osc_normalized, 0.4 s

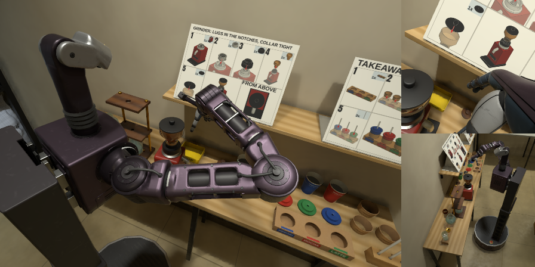R 395 -85 411, -8 27 -96, 96 27 0, 81, tips 12 -10 103, 20 88 105, 5 90 106, -9 34 55, -18 33 50. Base. Camera -100 -447 867, 63 44 -64, 63 -77 10

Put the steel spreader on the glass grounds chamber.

[0.004, -0.001, -0.001, 0.000, 0.000, 0.000, -1.00, 0.000, 0.000, 0.000, 0.000, 0.000, 0.000, 0.000, 0.000, 0.000, 0.000, 0.000, 0.000, 0.000, 0.000, 0.000, 0.193, -0.612, -0.191]
